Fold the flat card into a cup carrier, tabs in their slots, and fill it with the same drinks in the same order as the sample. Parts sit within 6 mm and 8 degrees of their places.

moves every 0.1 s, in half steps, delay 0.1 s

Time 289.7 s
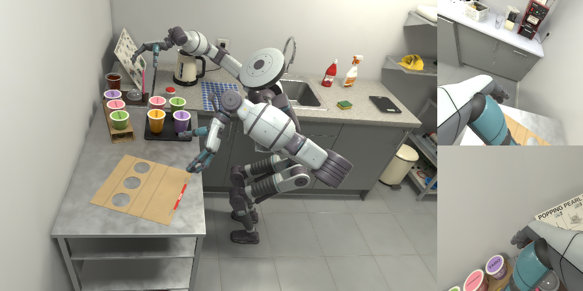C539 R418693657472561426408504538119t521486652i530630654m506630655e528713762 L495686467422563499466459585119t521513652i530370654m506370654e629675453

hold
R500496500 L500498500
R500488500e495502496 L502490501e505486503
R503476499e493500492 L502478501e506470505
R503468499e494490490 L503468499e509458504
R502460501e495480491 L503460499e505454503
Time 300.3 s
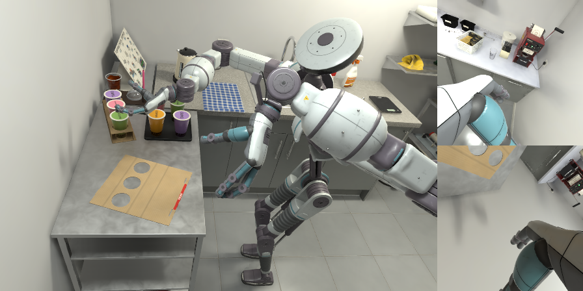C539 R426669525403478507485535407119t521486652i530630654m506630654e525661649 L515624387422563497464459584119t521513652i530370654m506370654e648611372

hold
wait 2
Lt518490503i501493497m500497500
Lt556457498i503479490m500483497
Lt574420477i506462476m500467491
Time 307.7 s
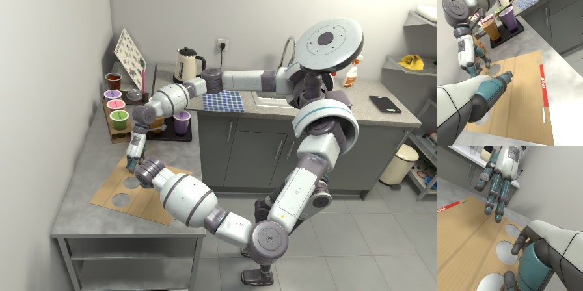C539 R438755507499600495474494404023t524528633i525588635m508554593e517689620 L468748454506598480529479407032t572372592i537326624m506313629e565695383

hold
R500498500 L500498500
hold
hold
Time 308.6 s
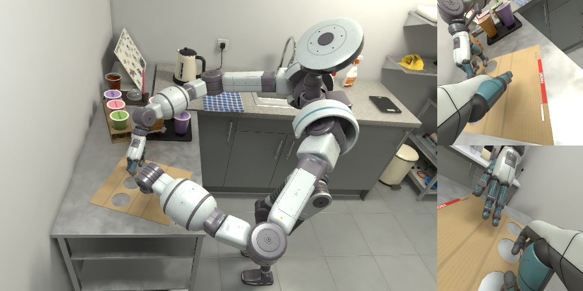C539 R438758507499600495474494404023t524528633i525588635m508554593e517691619 L468753454506598481529480406032t572372592i537326624m506313629e565698384

R498532495 L510548498
R498538495e501514489 L512552494
R497526496t500501500i500499500 L504536491
R499516497t500505500i500495500 L502526492m500498497
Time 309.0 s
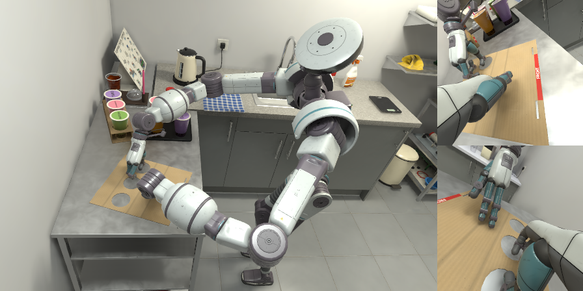C539 R438763507499600495474495404023t524528633i525588635m508554593e517694618 L469760453506598480529479406033t572372592i537326624m506312628e566699383

R503520499t500508500i501492500 L503530493
R500514500t500511500i501490500 L504526495
Ri501489500 L502520496m499505505
Rt500506500i500501500 Lm500502501
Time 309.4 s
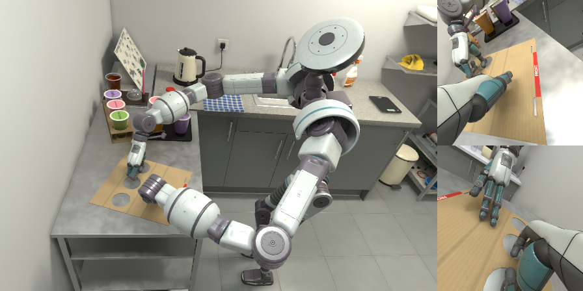C539 R438765506499600495474494404011t524536633i526581636m508554593e518695617 L470763452504599484529483406034t572372592i537326624m506309624e569700382

Rt501496499i501497498m500500499 Lm500506505
Rt501502497i502491495m500500496 Lm500502500
Rt502507496i503484493 Lm500505503
Rt501511496i502484493m500500496 Li500496495m500503501
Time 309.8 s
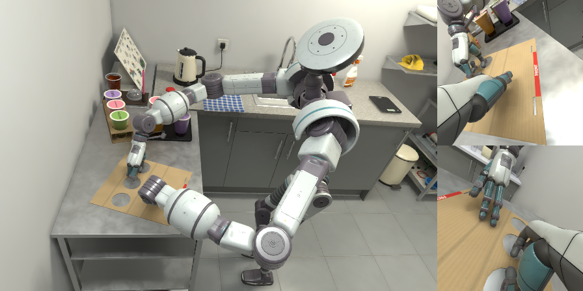C539 R438766506499600495474494404011t524535632i526580635m508554591e517695617 L470764452504599484529484406035t572372592i537326623m506307621e569701382

Rt501514495i503483493m500500496 Li500497495m500505505
R498502504499500502500m500500496 Li500497495m500505506
R499494502502500510500i503482492m500500496 Li500497495m500506508
R504486502504500520500m500500496 Li500497494
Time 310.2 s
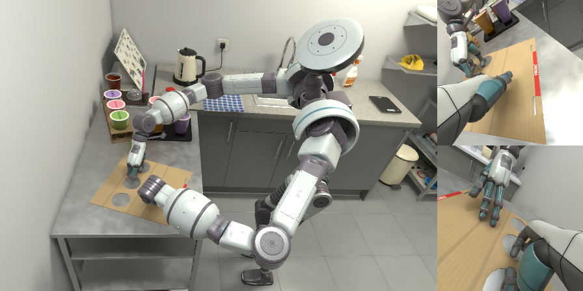C539 R438765506498600494474494404011t525536632i527579636m508554586e517695617 L470764452505599484529483406036t572372592i537325622m506307619e569701382

R506480501505500527500 Li500497494m500507509
R508478502506500529500m500500496 Li500497493m500508510
R509480500506500529500e501470529
R510478498506500529500t501515494m500501497e501472527 Lm500509511
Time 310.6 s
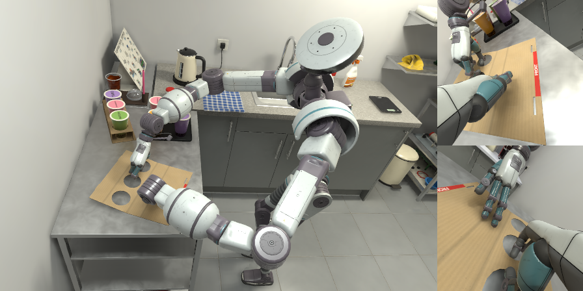C539 R439762506480598499475494403011t524535633i526579636m508555582e518691622 L470764453505599484529483406037t572372592i537322619m507307620e569701382

R512480497504500529500e504482524 Li500500501m499509511
R515482496505500527500 Li500502504m498510512
R515482496505500527500 Li500503505m498511513
R516484494507498528500 Li500501502
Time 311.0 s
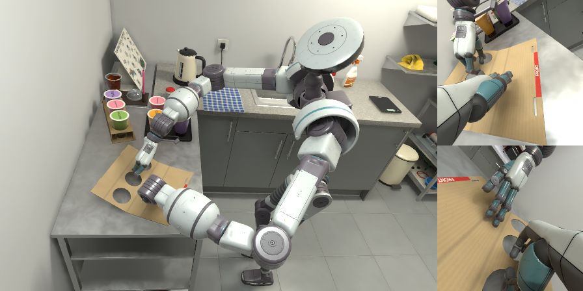C539 R440758506461592504476494403011t524535633i526579637m508555580e519687627 L469763453504599484529484406037t572372592i537323619m508308622e569700382

R519486493506498529500 Lm497509511
R519486493506500529500 Lm497510511
R521488492504500529500 Lm496511512
R521488492506498529500 Lm496512513
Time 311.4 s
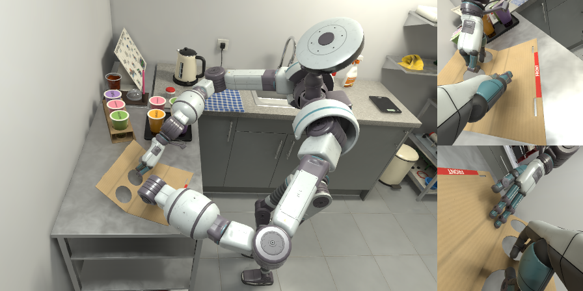C539 R442755506444582508477494403011t524535633i526579637m508555579e521692630 L470763453504599485528484405036t572372592i537323620m508308623e569700382

R521490492507498528500
R519492493506500525500e511528505 Lm496512513
R506496496500500509500 Lm496512513
R494500499498500490500
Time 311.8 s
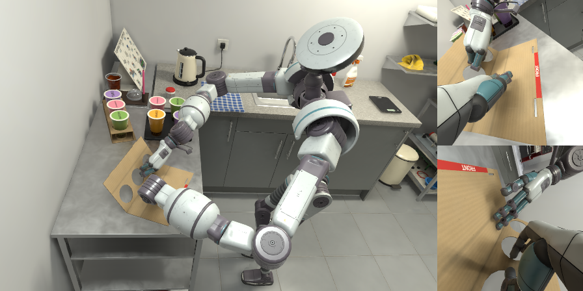C539 R446753505430571511479494402011t524535633i526579637m508555579e524699631 L470763453504599485528484405036t572372592i537323620m507309624e569700382

R484504501495500478500 Lm496513513
R481506502494498475500 Lm496512512
R481508502494498475500 Lm496512512
R482508505494500475500 Lm496512513
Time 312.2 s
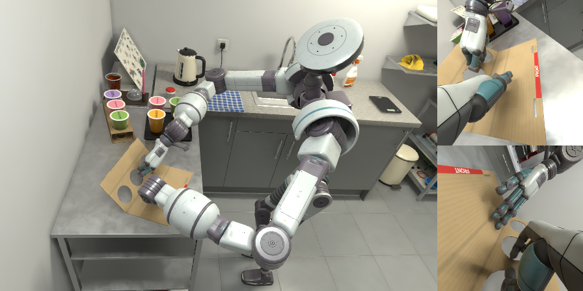C539 R443755505440580508478493403011t524535633i526579637m508555579e522695631 L470763453504599485528484405035t572372592i537323620m506310625e569701382

R483508503494500475500
R485508504495500478500 Lm497513513
R489506504498500486500
hold
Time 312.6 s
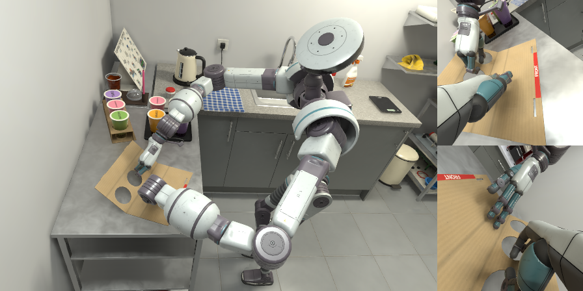C539 R441756505454589504478493403011t524535633i526579637m508555579e520688629 L470763453504599485528484405035t572372592i537323620m505310625e569701382

R496502503
Lm498513512
Rt501513495i503487493m500500499 Lm499513512
Rt502511499i501492500m500499504
Rt501493513i498511515m499498526 Lm499513513
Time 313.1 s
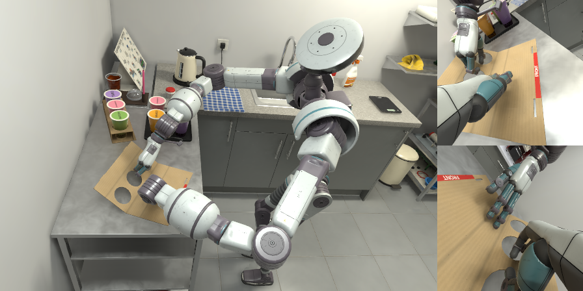C539 R441757505455589504477493403011t524536634i526579637m509555579e519688629 L470763453504599485528484405035t572372592i537323620m505310625e569701382

Rt498472520i499534519m498519560 Lm499514514
Rt497457516i502545513m498557567
Rt497459506i504534503m498568547
Rt499476499i505519498 Lm500514514
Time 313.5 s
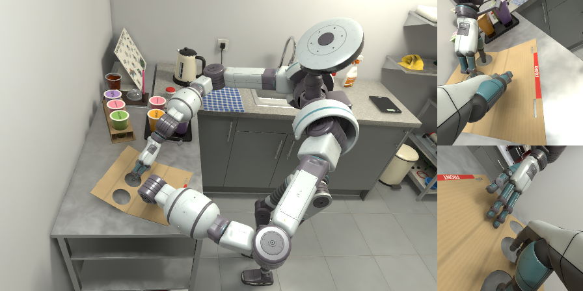C539 R441756506455589505477493403077t523505654i526616656m506586647e519687629 L470763453504599485529484405035t572372592i537323620m505310625e569701382

Rm500522502
Rt499495499i502504499m500515500
hold
hold
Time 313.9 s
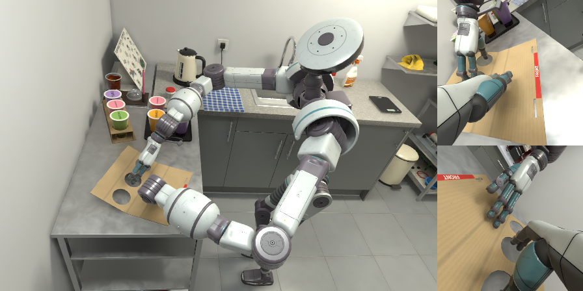C539 R441757506455589505477493403119t522487652i530629654m506626655e519688629 L469763453504599485529484405035t572372592i537323620m506310625e569701382

hold
R510474498498512495500t500503501i500497501m500496500 L501508498
R518448495497522488500t500507502i500493501m500492500 L499500502m500514514
R508440497498530486500t500510502i500490501m500489500e492478494 L500494504
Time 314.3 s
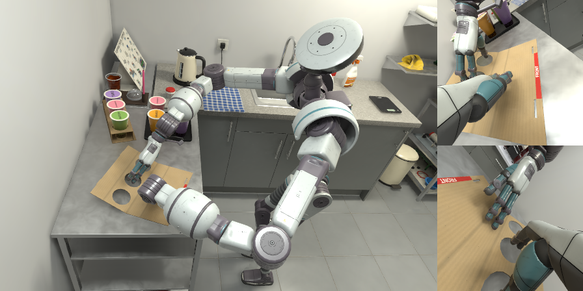C539 R442753506457590506472493404119t521487652i530628654m506628655e519688629 L469763453504599485529484406034t572372592i537323620m506311627e569701382

R490456502499534484500t500511501i500490500m500489500e490478484 L497490505m500511512
R478468505497536483500t500511500i500490500m500489500 L496488505m500509509
R471470504497536483500t500509499i500497500m500495500 L494484504m500509508
R471472506497536483500t500501500i500496500m500495500 L490474502m500506505
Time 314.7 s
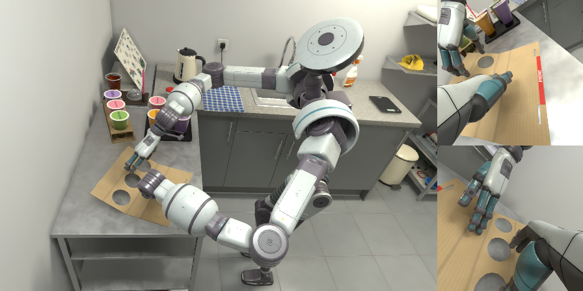C539 R441744507470595512450495414093t521501654i530614655m506614655e518684627 L469759454505598482529481406030t572372592i537323620m506320636e567700383

R472472507499534484500t500502500i500497500 L487466500m500502502
R472470507499534484500t500503500i500499500m500499500 L488470503m500491492
R472474509497536483500t500515500i500494500m500496499 L492488512m500488487
R472474509496536485500t500499500i500499500m500499500e487480472 L491496518m500489488
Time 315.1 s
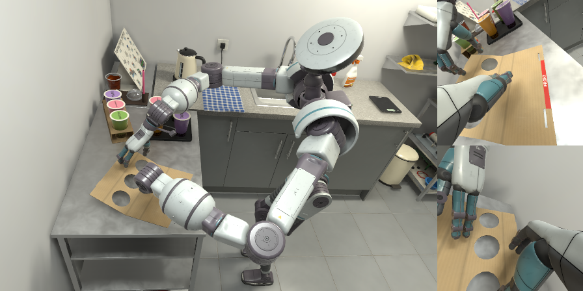C539 R436738508485598516430501429086t522505654i530612655m506612655e515682621 L467754455506598480529479406031t572372592i537323620m506319635e564698384

R472476509498536486500t500502500i500498500m500498500 L490498522
R472478509499534484500t500494499i500502499m500501500 L491496524
R477488507497534483500m500501500 L492496527
R479496508497536483500i500501500 L490496526
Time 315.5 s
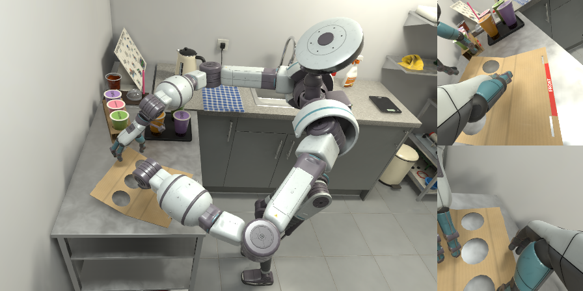C539 R431734510501599515415509448082t522507653i530610655m506610654e513678615 L465753460506598480529479407035t572372592i537323620m506311626e561699387

R479500508498536486500 L488496525
R480502508499534484500 L488496525
R480504508499534484500 L490496526
R480506508499536484500 L490494526
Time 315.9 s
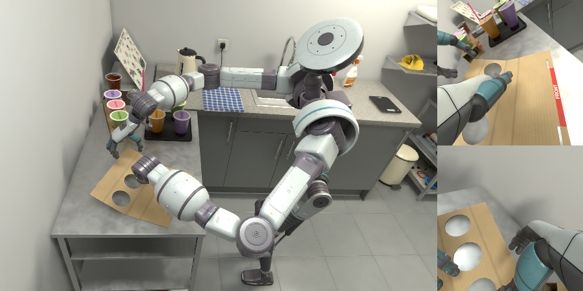C539 R428734512517598511406519470085t521505653i530611655m506611654e511678608 L463752465506598480529479407035t572372592i537323620m506311626e557701390

R480506508496536485500e493492468 L490496526
R483504507496534485500 L489496528
R481504511498534486500 L488496525
R482506509499536484500 L489494523
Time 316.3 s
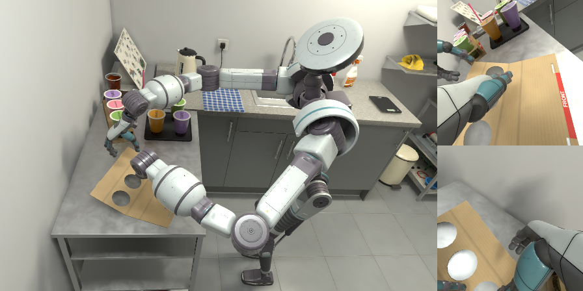C539 R425734513530595503405530494085t521505653i530611655m506611654e510677602 L460751470506598480529479407035t572372592i537323620m506311626e554701393

R481506511499536484500 L491496520
R483504507498532486500 L494496517e488496507
R485504508497528488500 L496498514
R492502503499516493500 L498498510
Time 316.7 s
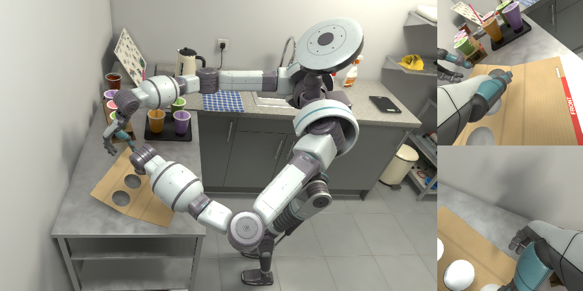C539 R422735515540592493410540516085t521505653i530611655m506611654e509676595 L459750474506598480529479407035t572372592i537323620m506311626e550702396

hold
R500502500
R500502500500500500500
hold
R500500500
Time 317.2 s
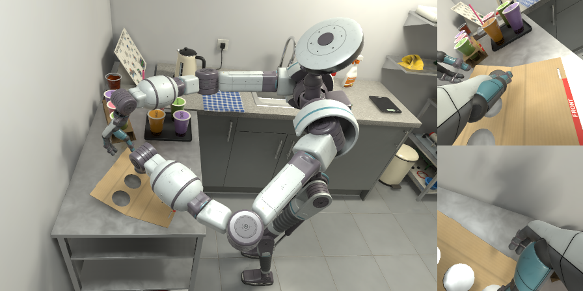C539 R421736515541590490412543520085t521505653i530611655m506611654e509676592 L459750475506598480529479407035t572372592i537323620m506311626e550701396

hold
R501514498 L499504497
R505540494500502500500 L498510495
R514562489500504500500 L496516494500502500500
R519564487e506530505 L496518494
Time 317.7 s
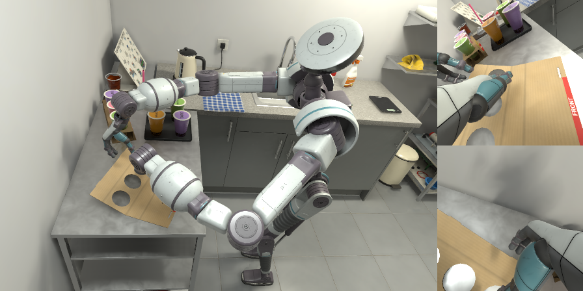C539 R422740514541590490412543521085t521505653i530611655m506611654e509678591 L458751475506598480528479407035t572372592i537323620m506311626e550702396

R528552489 L496516494500502500500
R536536489500502500500 L497516492500502500500
R537526493 L495520496
R520510496 L491530500
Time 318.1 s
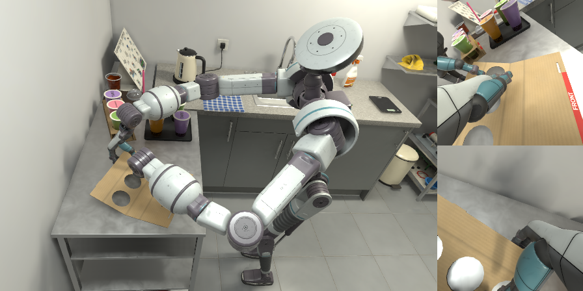C539 R428750512541591490412542522085t521505653i530611655m506611654e510684594 L457754473506598480527479406035t572372592i537323620m506311626e550703397

R504502500500500500500 L488536501
L492538498
R506496496 L497540492
R517482493i500498500 L501542489
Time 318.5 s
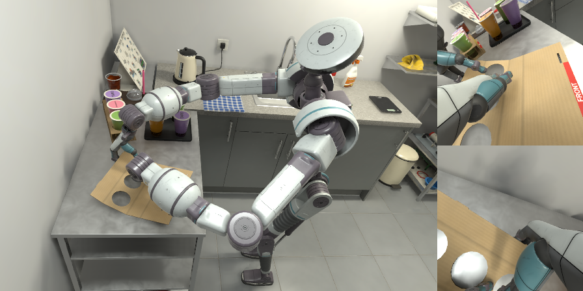C539 R429751512541591490412542523086t521505653i530613655m506611654e511685595 L455760473505598482527482405036t572372592i537323620m508308622e550705398

R528472489i500497500 L503538493493500497500
R534474490i500496500 Lm497507509
R537482491 L503518499m497509511
R540490490i501495501m500496500 Lm497510513
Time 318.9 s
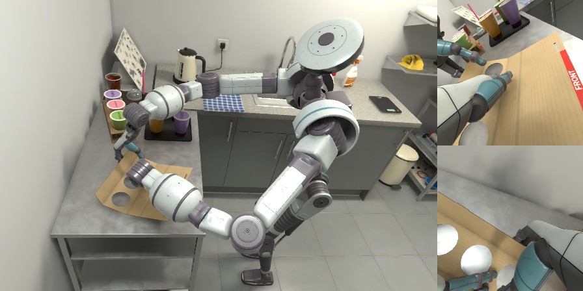C539 R435747510541591489412542523089t521505653i530614654m506615654e511685598 L456763472503599486527485405038t572372592i537323620m508304617e553707397

R544498488i501493501m500494500e502502519 Lm495511514
R544506486i501491501m500493500e503504517 Lm495512515
R542514487m500492500 Lm494510512
R538522489i500491500m500493499 Lm494511513
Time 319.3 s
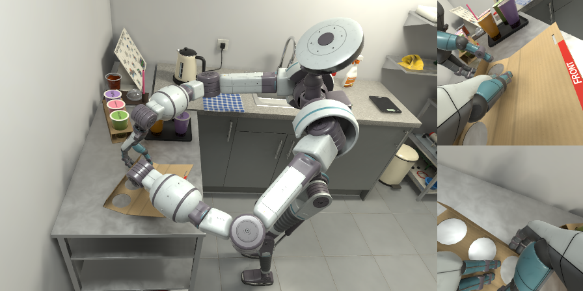C539 R442747508540591490412542523088t522505653i530613654m506614655e512686602 L456764473503599485526485405037t572372592i537323620m509307621e553708397

R528524491i499494500 Lm493512512
Ri499497500m500494500 Lm493512513
Lm493512513
Ri500499500m500502500 Lm493512513
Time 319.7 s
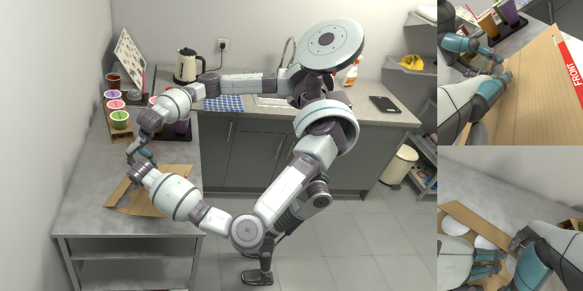C539 R448750507540591490412541522082t522505653i530607655m506607654e513688604 L456763473503599485525484405036t572372592i537323620m508308623e552707398

R491496500i500501500m500503500 Lm493513513
R479484503m500504500 Lm492512513
R463478507i500502500 Lm492513513
R455482510i500503500 Lm493514514
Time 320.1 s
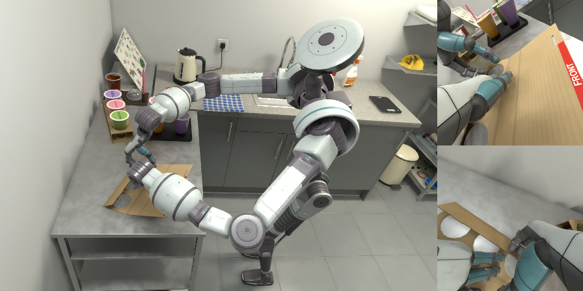C539 R445747507541591490412542522083t522505653i530607655m506609654e512688603 L456763473503599485525485404036t572372592i537323620m507308623e552707398

R453492511i500503500m500502501 L496510494
R451500510m500501500 L496502498m493514514
R449502514i500502500e495484482 L494494504m493514513
R447498519i500501500m500499500 L495488506
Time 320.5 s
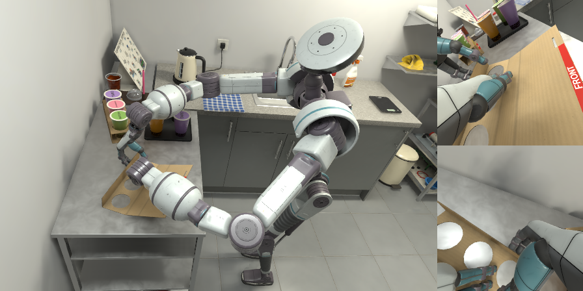C539 R436746510541590489412543522085t522505653i530610655m506611654e511685600 L456762474503599484525484405034t572372592i537323620m505312627e552707398

R439480515500500504500 L497480505m496510509
R434460504502500510500 L505468503m498509507
R425454495504500515500 L514456498496496498500m499506505
R415472493505500518500 L525450494502494501500m504493494
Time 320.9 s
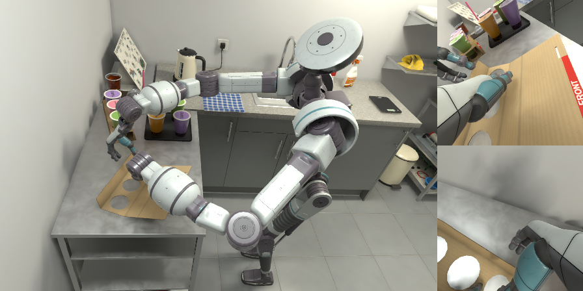C539 R423740512538592490411539522085t522505653i530611655m506611654e510681594 L456757475505598481526480406028t572372592i537323620m500324637e550705399

R422506496506500520500 L541472488511490505500m505487489e543486456
R446536497506500525500i500499500 L551508486521484508500m505488489
R471554500506500525500e503522508 L560536482526480510500m503494494
R492562498504500524500e505528522 L563546484530478512500
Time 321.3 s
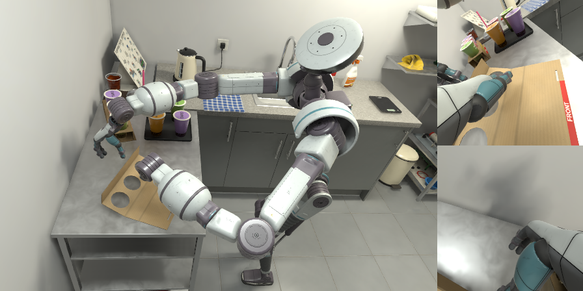C539 R409743512525597494406526524085t522505653i530611655m506611654e509678584 L464754473503600491535490407034t572372592i537323620m505312627e558703390

R500562500505500522500 L566546483528480511500
R507566499503500521500 L568556483521486508500
R505552498503500517500 L555550486
R503530499 L528528493504498502500
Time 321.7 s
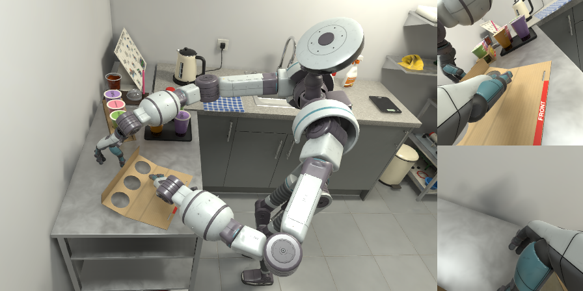C539 R409755512511599497404511524085t522505653i530610655m506611654e510684588 L477764470496600507546508412035t572372592i537323620m506311626e579704379

hold
L499504502
hold
hold
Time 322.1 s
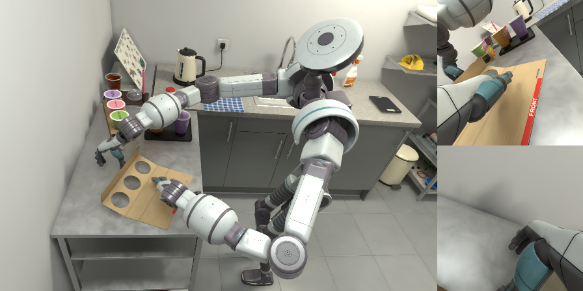C539 R408757512508600498403509524085t522505653i530610655m506611655e511686589 L479766470496600507546508412035t572372592i537323620m506311626e582703377

hold
L501502498
R502502501
hold
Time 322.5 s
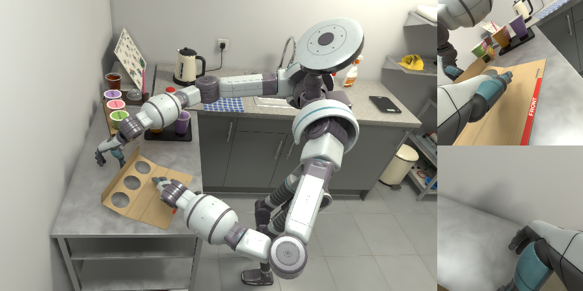C539 R409757512508600498403509524085t522505653i530610655m506611655e511686589 L479766469496600507546508412035t572372592i537323620m506311626e582703377

hold
R500500500
L500502500
L501516494
L499532488503500499500
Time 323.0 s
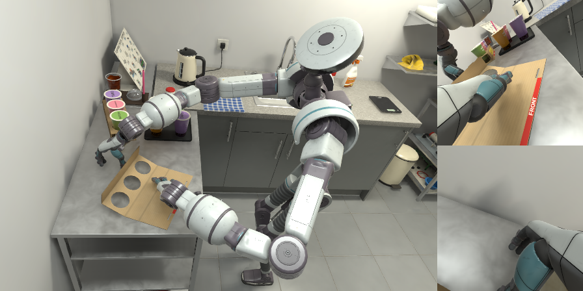C539 R409757512508600498403509524085t522505653i530610655m506611655e511686589 L479766469496600507546508412035t572372592i537323620m506311626e583703377

L500538491
R504500497 L497532496502500501500
R518496491499502493500 L499530502
R535494483497502483500 L501532503500500500500
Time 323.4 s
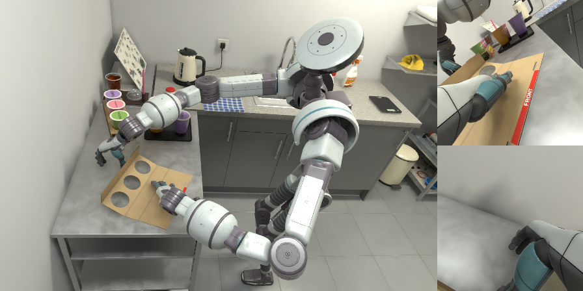C539 R409757511509600498403509524085t522505653i530610655m506611655e511686590 L478772468495599510546511412036t572372592i537323620m507308623e584706378

R533492482493502472500 L502526501m500504505
R523490489490500464500 Lm500505506
R522492491490500460500t501493500 Lm500506507
R528490489490500460500t501491500 Li501503503m500507508
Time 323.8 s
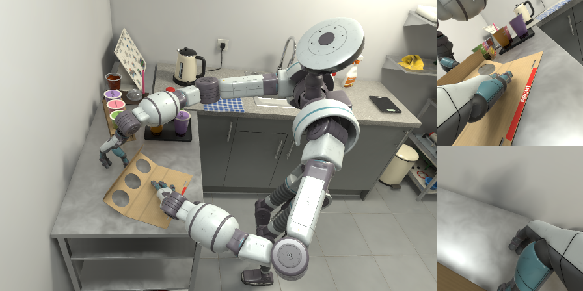C539 R415754509525597493407526525079t521511653i530610655m506611655e510685586 L479774468493599513546515413038t572372592i537321617m506306620e585707378

R539484488492500461500t501492500e497484465 L500512500m500507509
R553482486492500465500e497488483 Li501503504
R565478484493500472500 Li500503504m500508509
R570476483495500482500 Li500504505m499510511
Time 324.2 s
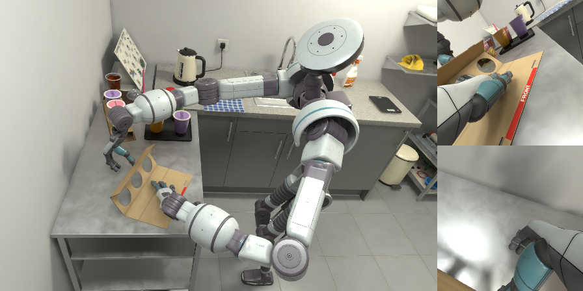C539 R427751506552584486419554521086t521504653i530610655m506611655e510683580 L478774468492599514546516413038t572372592i538321617m507306621e585707378

R573478482500500496500 Lm499510512
R568478483502500505500 Lm499509511
R545486488501500507500 Li500504504m499510512
R512496497 Li500504504m499511512
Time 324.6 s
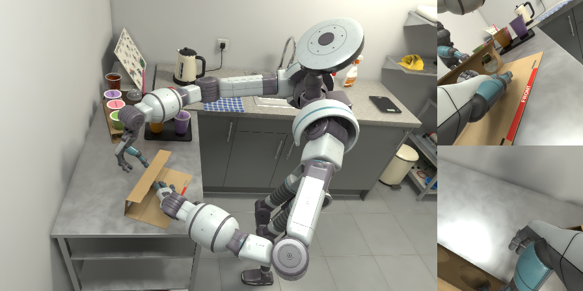C539 R441746502553584486419555521086t522504653i530610655m506611655e511686589 L478774469492599514546516413037t572372592i538322619m506307622e586707378

R466510506501500494500
R430520513500500491500t499498500 Lm500511512
R416530518501500503500t499500500e495482445 Li501503504m500512512
R423534518503500517500t499501500 Lm500512513
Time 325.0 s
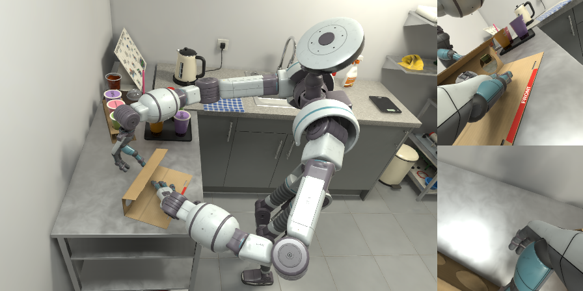C539 R433748504555582485421557521088t522502653i530610655m506611655e510685585 L478774469492599514546516413036t572372592i537323620m506308623e586707378

R442524515506498529500t499501500 Lm499513513
R459516512510500536500t499501500 L503512499490500493500m499513514
R470514508511500538500t500502500 L500500504495500496500i500503503m499514514
R475514506508500535500t500502500 L495488511503502499500
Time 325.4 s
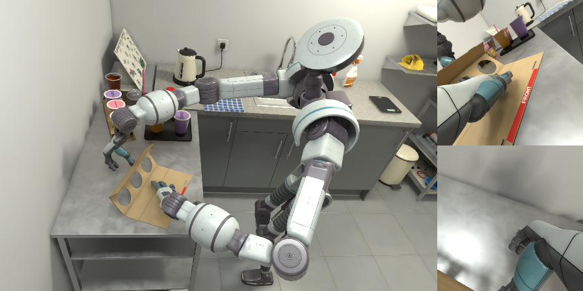C539 R422753507539592490411540524087t521503653i530610655m506611655e510684583 L478774469491599515546517413035t572372592i538324621m506310625e586707378

R486510502505500522500 L492484512506502501500i500501500
L499484506505500503500i500497497m500508507
L525474490496500498500
R500500500 L554462470489500495500m501493494e529438463
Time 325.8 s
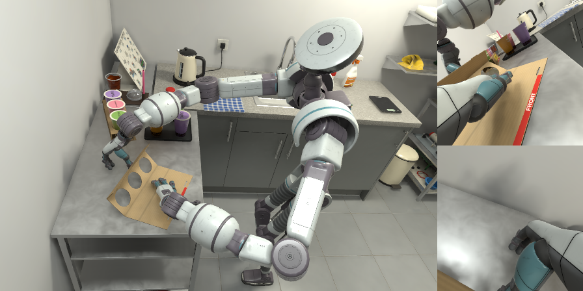C539 R419755508526596494407527525085t521505653i530610655m506611655e510685588 L478770471490597520545523414028t572372592i538324621m506323637e586708378

L579462464487502494500m501488489e544422454
L593474467492502494500e555420455
L601484470494504495500m500495494
L599488469494504495500
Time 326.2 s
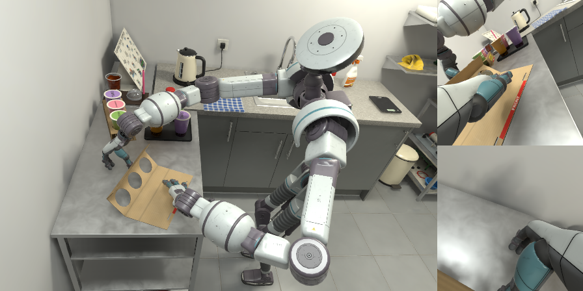C539 R419754508526596493407527525085t521505653i530610655m506611655e510685588 L491764465492599513545515412034t572372592i538323620m506312628e595694369

L590496474495504496500m500499499
L578506480
L550510488499502497500
hold
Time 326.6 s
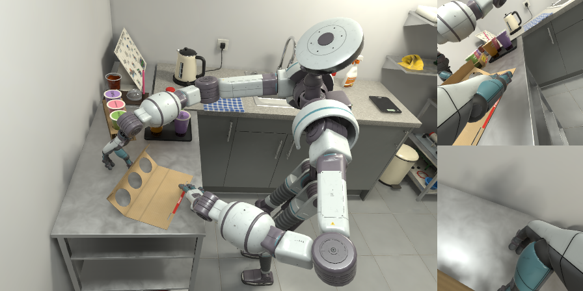C539 R419755508526596493407527525085t521505653i530610655m506611655e510685588 L512763459495599510543511411035t572372592i538323620m506310626e606678363

hold
hold
hold
hold
